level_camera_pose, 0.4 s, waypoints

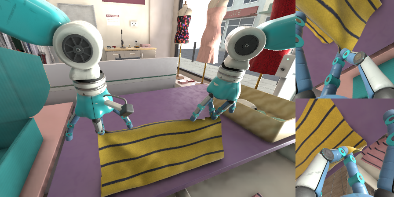R 211 226 348, -4 99 12, 30 13 -94, 0, tips 0 -2 123, 75 0 121, 0 5 127, -75 0 122. L -122 224 265, -5 99 14, 30 15 -94, 0, tips 0 0 123, 75 0 122, 0 -7 128, -75 0 122. Base. Head -12 26. Camera 1166, 0 44 90, 100 0 0
R553557337496599512530513406000t500500500i500500500m500500500r500500500 L469556316495599514530515406000t500500500i500500500m500500500r500500500 B500500500 E500500

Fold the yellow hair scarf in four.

R550563348496599513528513405000t500524481m500457464r500500499 L466563327496599514528514405000t500475480m500544463r499500500
